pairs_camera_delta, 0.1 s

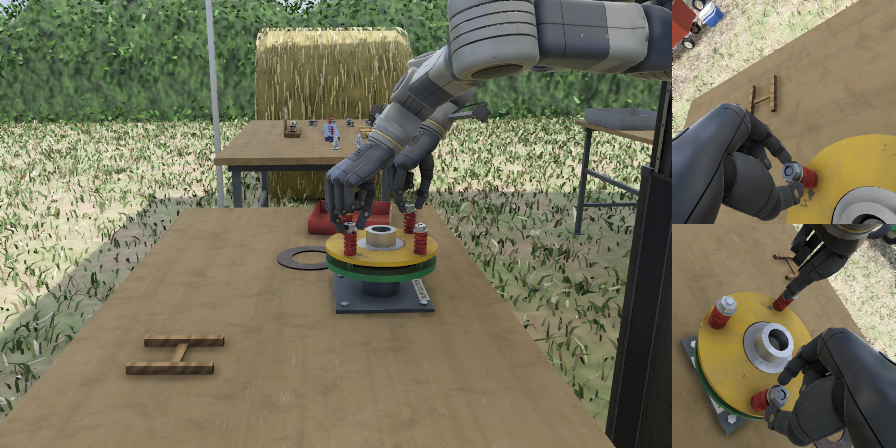R 140 -37 1085, 2 96 29, -83 18 -53, 13, tips 15 27 124, 15 67 125, 7 44 66, -10 42 58, -22 41 52. L 22 -1 968, 1 96 28, 94 -11 33, 11, tips 15 -28 124, 15 -63 125, 6 -44 74, -10 -41 66, -22 -39 59. Base. Camera 424, -1 -96 -28

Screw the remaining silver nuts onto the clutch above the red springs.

R: position x=-1 y=+0 z=+0 rotation rx=-0.6 ry=-20.1 rz=-5.8 grip=+1 thumb thumb_x=+0 thumb_y=+0 thumb_z=+0 index index_x=+0 index_y=+1 index_z=+0 middle middle_x=-1 middle_y=+0 middle_z=+6 ring ring_x=+0 ring_y=-1 ring_z=+4 little little_x=+1 little_y=-1 little_z=+3 | L: position x=+1 y=+0 z=+0 rotation rx=+0.2 ry=+20.5 rz=+6.5 grip=-5 thumb thumb_x=+1 thumb_y=-6 thumb_z=-1 index index_x=+1 index_y=+4 index_z=-1 middle middle_x=+0 middle_y=+0 middle_z=+0 ring ring_x=+0 ring_y=+0 ring_z=+0 little little_x=+0 little_y=+0 little_z=+0 | base forward=+0 left=+0 turn_left=+0.0
